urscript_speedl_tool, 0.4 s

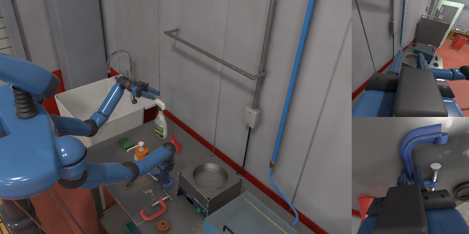R -52 1423 1421, -12 99 12, -71 0 -70, 21. L -104 973 1572, 84 3 -54, -54 0 -84, 40. Camera 1437, 1 58 81, 100 -1 0

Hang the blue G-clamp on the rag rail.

speedl(in_tool([-0.008, 0.000, -0.044, 0.00, 0.00, 0.00]), a=5) # right
rq_move(253) # right
speedl(in_tool([0.045, 0.001, -0.002, 0.00, 0.00, 0.00]), a=5) # left
rq_move(147) # left
